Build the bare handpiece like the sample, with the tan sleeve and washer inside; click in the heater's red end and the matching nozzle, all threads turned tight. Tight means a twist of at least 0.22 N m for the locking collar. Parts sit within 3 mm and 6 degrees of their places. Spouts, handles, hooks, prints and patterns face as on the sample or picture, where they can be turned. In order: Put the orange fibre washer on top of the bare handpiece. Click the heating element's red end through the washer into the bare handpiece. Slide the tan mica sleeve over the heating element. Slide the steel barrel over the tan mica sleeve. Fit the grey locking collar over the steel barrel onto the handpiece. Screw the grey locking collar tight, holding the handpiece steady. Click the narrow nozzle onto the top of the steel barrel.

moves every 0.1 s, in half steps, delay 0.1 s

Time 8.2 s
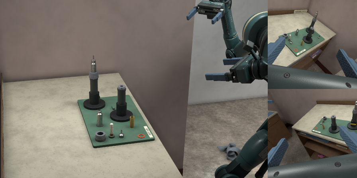C525 R575631719444529423420504560110e631687765 L569635588426527561560488579110e641684529

hold
R500494500 L500494500
R500480500e498480501 L500480500e499480498
R500462500e500464500 L500464500e500464500
R500452500e500452500 L500452500e500452500
R500452500e501452502 L500452500e499452498
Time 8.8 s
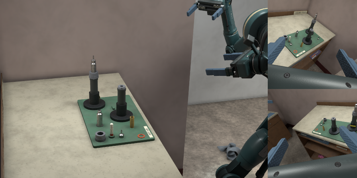C525 R575625718444529423420503560110e630683766 L569630588426527561560488579110e641680529

R500458500e502458499 L500458500e501458502
R500472500e504472494 L500472500e504472505
R500490500
hold
hold
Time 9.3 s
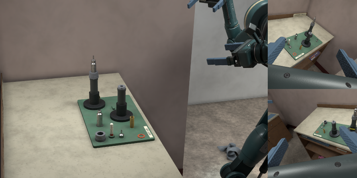C525 R575618719444529423420504560110e631674765 L569622588426527561560488579110e642671529

hold
hold
B502500499
B512501493
B527502484
B542503475
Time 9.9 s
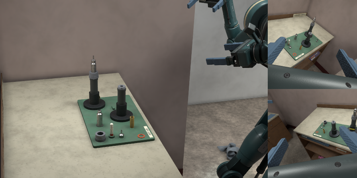C525 R575618719443529423420503560110e630674765 L568622588426527562561488578110e639671529

B553503468
B559503465
B559503465
B554503468
B544503473
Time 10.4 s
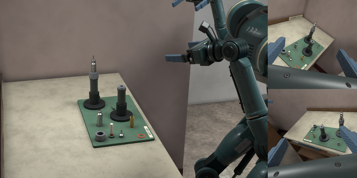C525 R556618723435529430428504569110e617674763 L535622594433528569569488571110e600671527

B530502481
B514501491
hold
hold
hold
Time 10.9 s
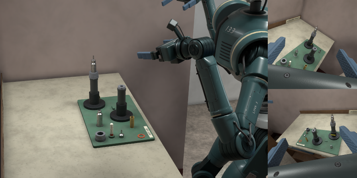C525 R546618726431529434432504573110e610674762 L518622599438528573573488567110e579671528

hold
hold
hold
hold
hold
R495502498499500498500
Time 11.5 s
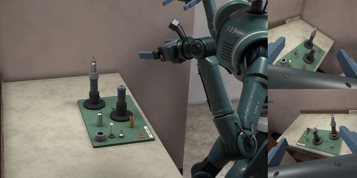C525 R547618726431529434432504573110e610674762 L518622599437527573573488567110e579671528

R489504496498500496500
R482506495497502495500e488502499
R477508493497502495500e481504498
R471512490495502494500e478504495
R465514486496502491500e479502499
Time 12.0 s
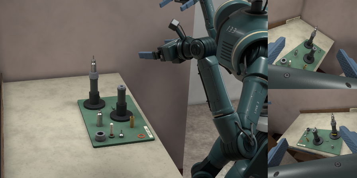C525 R543620725431530434432508573110e608674762 L518622599437527573573488567110e579671528

R458516482495502489500e475500499
R454518477495502489500e472500498
R452522474496504486500e470500497
R451524470496504486500e468498497
R446526466498504486500e465498497
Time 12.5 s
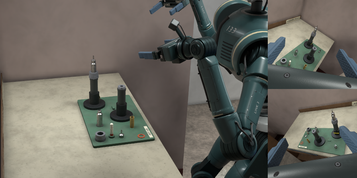C525 R531625720433535434436518575110e601674762 L518622599437528573573488567110e579671528

R445530459499504485500e463496496
R446532455500504487500e462494494
R448536451501504488500e462496494
R449538449503506488500e460492495
R452538445506506488500e460488495
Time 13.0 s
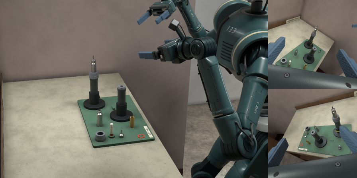C525 R516633709436543436442526577110e591673761 L518622599437527573573488567110e579671528

R454540444508506489500
R457542443508506489500
R462544443509504491500e461486492
R466544443511504495500e464484495
R473544447512504497500e467482496
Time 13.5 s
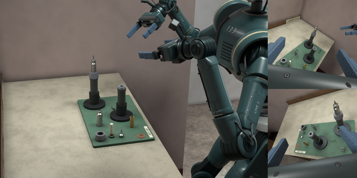C525 R505645694437554443448526582110e580669759 L518622599437527573573488567110e579671528

R476544449513504498500e469482495
R478544453513504498500e469480495
R482544458513504500500e471480496
R487542462513504500500e473480495
R491538467514502502500e476480496
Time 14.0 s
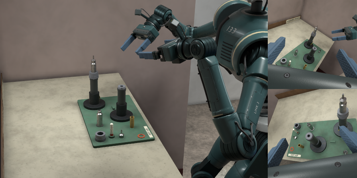C525 R498656682436561453452516586110e572664758 L518622599437527573573488567110e579671528

R491536471512502503500e479482497
R493534475511500504500e483484497
R495532480510500502500e484482499
R497528484508500503500e488488499
R498524487508500503500e488488499
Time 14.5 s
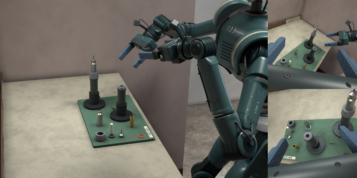C525 R496665676434564461453506588110e567660757 L518622599437527573573488567110e579671528

R498520487506500504500e490488498
R498514492506500504500e493490499
R500510496e495494498
R501508497e497496499
hold
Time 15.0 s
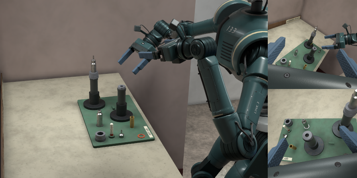C525 R495670673432564464453500588110e564657757 L518622599437527573573488567110e579671528

hold
hold
R506514480502494499460
R515528457502488499460
R525544435502482499460
R530554424502478499460
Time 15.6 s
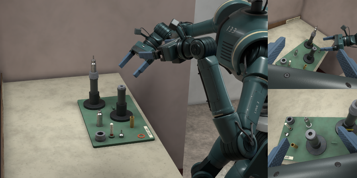C525 R497673669434565462450500586099e563659755 L518622599437527573573488567110e579671528

R531560417502474499460
R531562417502474499463
R530562417502476499500
R530564419501476497500e488530455
R527568421501476497500e488526455
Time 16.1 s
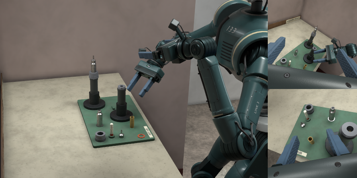C525 R504689648444566450432499574054e559669744 L518622599437527573573488567110e579671528

R526570424502476499500
R524572429502476499500
R519572438501476497500
R510562455499482498500
R502546472500488500500
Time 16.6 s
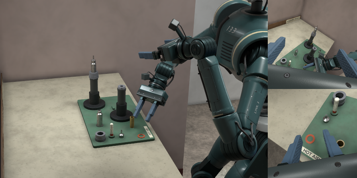C525 R509707629458568440418500557044e557676731 L518622599437527573573488567110e579671528

R501526488500492500500
hold
R500500500500500500500
R500498500
R500500500500500500493
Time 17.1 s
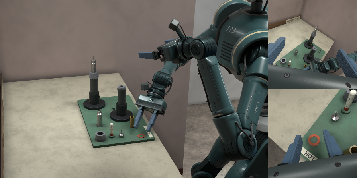C525 R510714625462568438414500552044e557677729 L518622599437527573573488567110e579671528

R498512496
R497524493500502500500
R497528493
R497524495
R498514496
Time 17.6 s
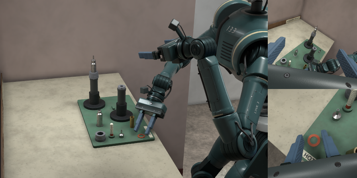C525 R509718624461568438415500553037e558679727 L518622599437527573573488567110e579671528

R499506498
hold
R500502500500500500487
hold
hold
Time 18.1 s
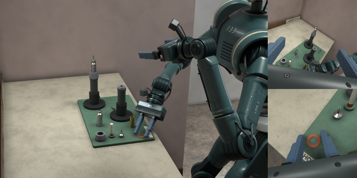C525 R509720624461568438415500553030e558679726 L518622599437527573573488567110e579671528

hold
hold
R499502503500500500496
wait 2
R500502500
R500498500
R498478501502504499500
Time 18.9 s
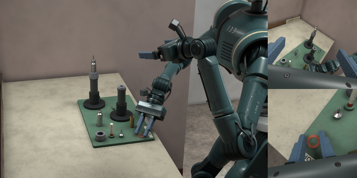C525 R509720624461568437415500553027e558679727 L518622599437527573573488567110e579671528

R495450504500508500500e486484504
R489422514500512500500
R483408526500516500500
R477406540500518500500
R470410549500518500500
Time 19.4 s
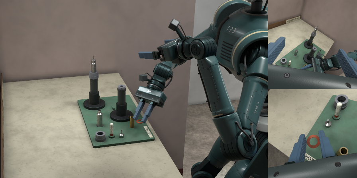C525 R507703627455568442421500561027e555675729 L518622599437527573573488567110e579671528

R465418561500518500500
R461426567500520500500
R458434575500520500500
R456444580500520500500
R453458584500518500500e508462549
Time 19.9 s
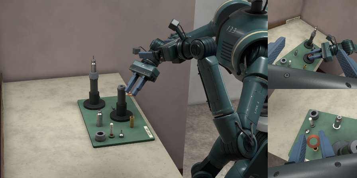C525 R497682645446568450432500574027e553667738 L518622599438527573573488567110e579671528

R454474581500518500500
R463496566500514500500
R475516545500510500500
R487526524500508500500
R494526512
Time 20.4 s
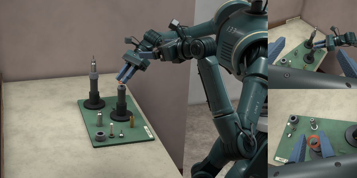C525 R489680662440568457442500582027e557661748 L518622599438527573573488567110e579671528

R499518503
hold
hold
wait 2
R502504499
R503506501
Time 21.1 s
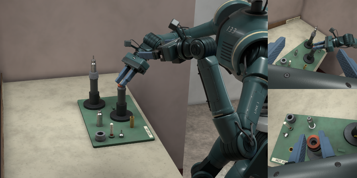C525 R488683663439568458443500582027e558663748 L518622599437527573573488567110e579671528

R503508501
hold
hold
R500502500
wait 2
R501502502
R501502502502500499519
hold
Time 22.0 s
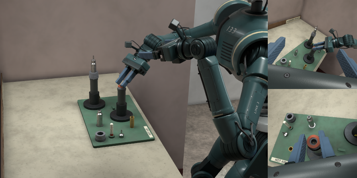C525 R489684663439567458443500582027e559663748 L518622599437527573573488567110e579671528

hold
R498500501
hold
hold
hold
R502480499
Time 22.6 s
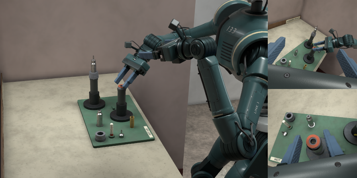C525 R489684663440568459443500582046e559663748 L518622599437527573573488567110e579671528

R505462496
R516460482
R529474462501498497484
R538496436
R539514415501498497500
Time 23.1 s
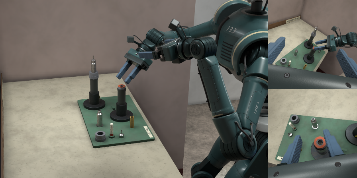C525 R492677659440568459443500582045e556661746 L518622599437527573573488567110e579671528

R524532405502496499500
R502546406
R478556411499496498500e478520424
R460562419499496498500
R445564435
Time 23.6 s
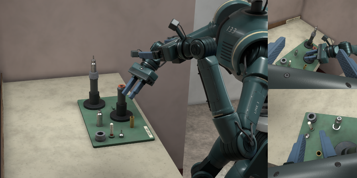C525 R495686636442570458441500581030e548668727 L518622599437528573573488567110e579671528

R442566448502498499500
R451556466
R466544479500498500500
R483526492
hold
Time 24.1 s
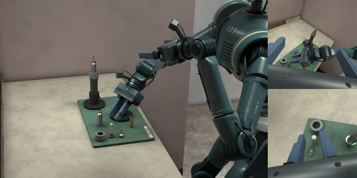C525 R482702624444571457439500579030e546671713 L518622599437527573573488567110e579671528

R498500501
hold
R498502501500500500491
R496514497
R493530494499498498500
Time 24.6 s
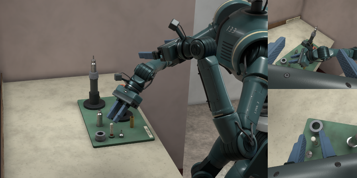C525 R481703624444571457439500579024e546671713 L518622599437527573573488567110e579671528

R492538493
R492540493
R492538493
R493532494
R496516497
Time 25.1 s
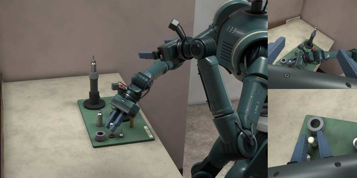C525 R479713622445571456438501579021e547673710 L518622599437527573573488567110e579671528

R499506498
R500500500
R500500500500500500479
hold
hold
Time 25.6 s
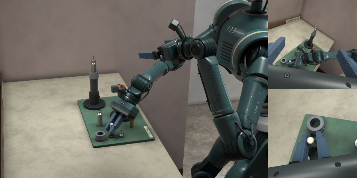C525 R479714622445571456438501579013e548674709 L518622599437527573573488567110e579671528

hold
hold
hold
R501480502
R499456503500502500500
R501428511500504500500
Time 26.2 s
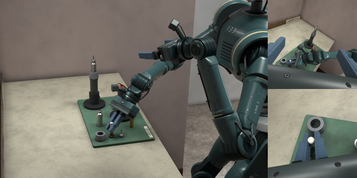C525 R479712622445571456439501579010e548674709 L518622598437527573573488567110e579671528

R504414518502506499500
R507406534502506499500
R509408551501506502500
R511414566500506500500e492466559
R515422575500506500500e497466563
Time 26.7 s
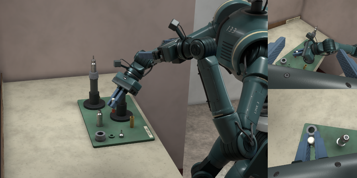C525 R481689630442571459443500582010e544667716 L518622599438527573573488567110e579671528

R517430583500506500500
R518438589500508500500
R518454593500508500500
R517472592502506499500
R515496575502504499500
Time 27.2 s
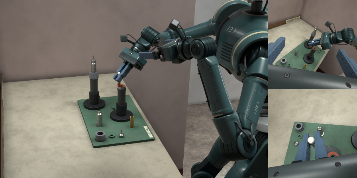C525 R486673653439571463448500585010e547660734 L518622599438527573573488567110e579671528

R510514553500504500500
R505528529
R502528513
R501518502
hold
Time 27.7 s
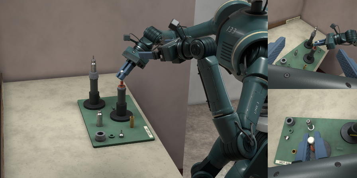C525 R488677663439571465450500586010e554661745 L518622599438527573573488567110e579671528

hold
R497506499
R497510499499500498500
R498514501
R500514500
R500510500
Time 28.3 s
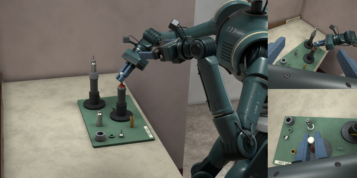C525 R488679662439571464450501586010e555662745 L518622599437527573573488567110e579671528

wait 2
R500500500
R500502500
R500506500
R500512500
R500514500
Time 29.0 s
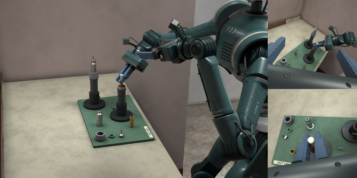C525 R488680662439571464450500586010e555662745 L518622599437527573573488567110e579671528

R500518500501500497500
R501524502
R501530502
hold
hold
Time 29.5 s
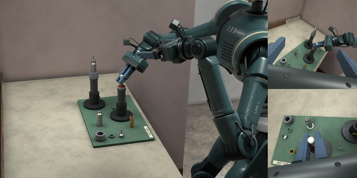C525 R488681663439570464450500586010e556663745 L519622599437527573573488567110e579671528

hold
R500522500
R500518500
R500512500501502497500
R500506500502502499524
hold
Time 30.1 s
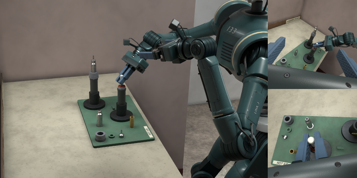C525 R488681663439571465450500587012e556663745 L519622599437527573573488567110e579671528

R497498499
hold
hold
hold
R516482510498498501500 L488520512496500497460
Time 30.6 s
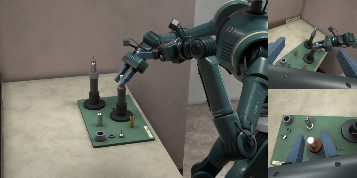C525 R488682663439571465450500587034e555663744 L518622599437527573573488567110e579671528

R533464522496494502500 L473544528492500497460
R545448543495490504500 L465566543488502494460
R543438559495488504500 L462580551488502493460
R527434571494486507500 L461588554486502493460
R504432578494484507500 L463592553486500493460
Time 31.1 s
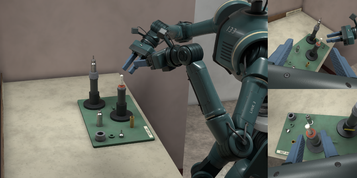C525 R497670672439568459444501583034e562658755 L511637608440536571573490567075e577673531

R483436581494484507500e554444558 L469594552485500492463
R472440577494484507500 L474596552485502492500
R477450564494488505500 L478598552485502492500
R486462546495492504500 L482600551485500492500e495536545
R493478523 L487600548486500493500
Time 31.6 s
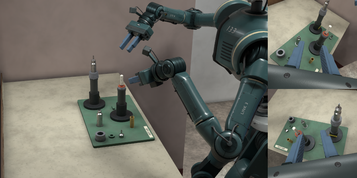C525 R493654691442562448434501575034e575646768 L503663622444550566574494567034e574679539

R497494508500498500500 L491602546486502493500
L495602545485502492500
L499602545485502492500
L502602541486502493500
L504598536488500493500
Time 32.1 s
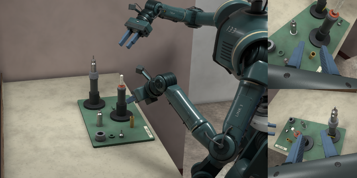C525 R493652693442561446433501574034e576644769 L502690634448562559574498567034e574687550

L501580526488500494500
L500558518491500495500
L499530507
hold
hold
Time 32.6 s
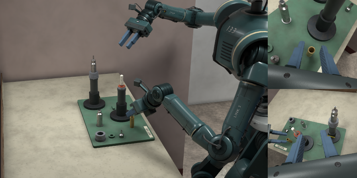C525 R493652693442561447433501574034e576644769 L502706640451568554575500567034e576691556

L500500500
L500502500500500500492
L499512503500502500500
L498524505
L494534507
L494536507
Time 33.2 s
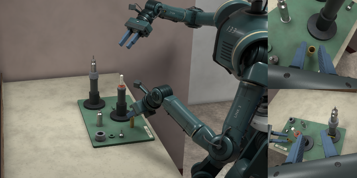C525 R493652693442561446433501574034e576644769 L502708640451568555575500566026e576692556

L495534509
L497528508
L497518504
hold
hold
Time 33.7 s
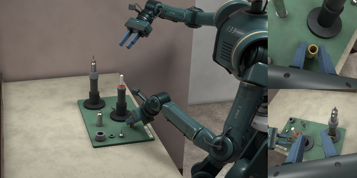C525 R493652693442561447433501574034e576644769 L501716642452568555575500566026e578693558

L500498500500500500487
hold
hold
hold
hold
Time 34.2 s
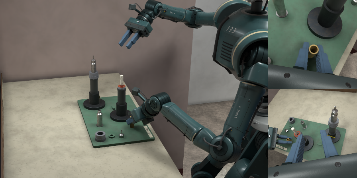C525 R493652693442561446433501574034e576644769 L501716642452568555575500566016e578693558

L500500500500500500496
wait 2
L500480500
L498456501
L496432502
L497416504
L494402512
